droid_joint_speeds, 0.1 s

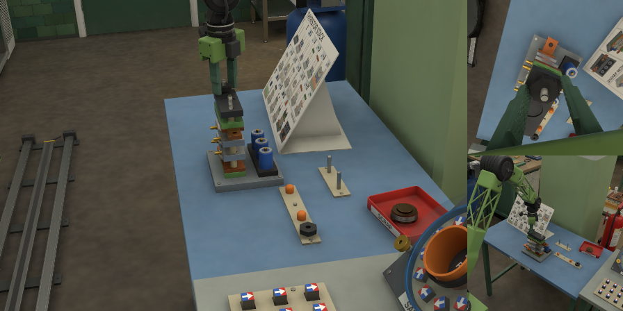R joints -6 30 110 0 40 -124, 772 69 200, 0 0 -100, 78 63 0, 45. Torso joints 610. Base. Camera 592 -1401 793, 11 88 -46, 99 -16 -5

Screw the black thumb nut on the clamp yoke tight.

[0.00, 0.00, 0.00, -0.01, 0.00, 1.55, 0.96, 0.000, 0.000, 0.000, 0.00]
